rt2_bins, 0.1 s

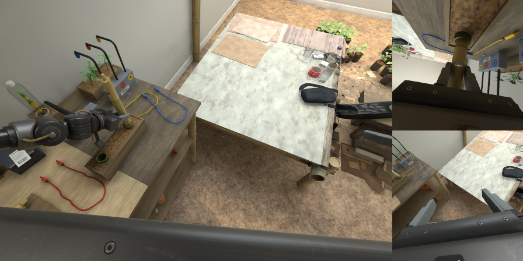R 422 -453 398, 69 37 -61, 48 -88 0, 110. L 576 355 161, 73 -26 -64, 33 94 0, 31. Base. Head 5 57. Camera 119 5 794, 54 4 -84, 8 -100 0

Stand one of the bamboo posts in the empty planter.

0 128 128 128 128 128 128 0 128 128 128 128 128 128 143 128 128 128 128 128
